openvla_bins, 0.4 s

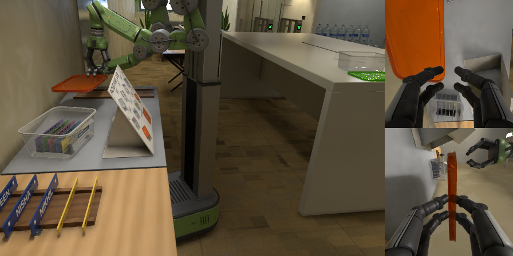R -567 -286 1620, -6 40 -91, -1 -91 -40, 0, tips 19 -5 146, 18 8 146, -18 7 145, -18 -6 146. L -455 -291 1383, -12 91 41, 99 14 -3, 20, tips 19 18 146, 18 -18 146, -18 -18 147, -18 18 147. Base. Camera 1410, 3 -91 -41

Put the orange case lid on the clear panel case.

114 123 120 128 130 96 0 128 128 128 128 128 128 128 128 128 128 128 128 121 153 54 128 130 124 41 128 128 128 128 128 128 128 128 128 128 128 128 128 128 128
